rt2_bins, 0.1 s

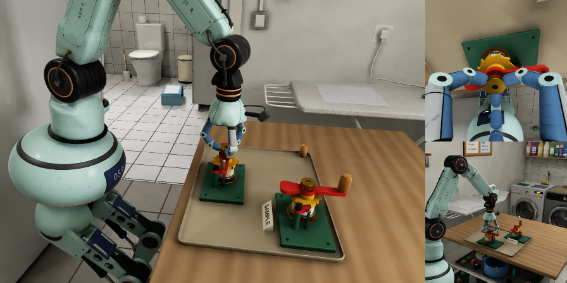R 394 -86 96, -1 2 -100, -63 -78 0, 24, tips 0 -22 132, 17 9 131, -16 9 131. Base. Camera 437 -734 479, -10 87 -48, 99 13 2

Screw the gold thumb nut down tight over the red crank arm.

0 128 128 128 128 129 85 239 128 128 128 128 128 128 128 128 128 128 128 128
